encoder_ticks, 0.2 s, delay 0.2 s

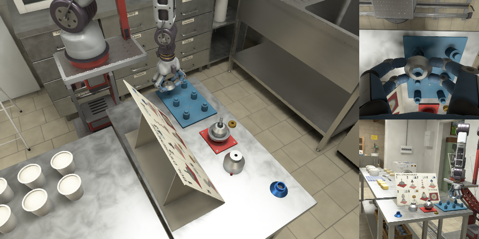R joints -51 37 143 -1 -1 -41, 392 260 925, 1 1 -100, -5 100 1, 40, tips 19 -30 131, 18 26 130, -18 26 130, -18 -29 131. Torso joints 559. Base. Camera 1150 -108 1657, -58 32 -75, 49 87 -1
1464,2475,3670,2036,2041,1586,40,19,-30,131,18,26,130,-18,26,130,-18,-29,131,559,0,0,2048

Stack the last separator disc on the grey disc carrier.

1577,2457,3508,2054,2225,1516,26,18,-28,130,18,22,129,-18,21,129,-18,-23,129,559,0,0,2048
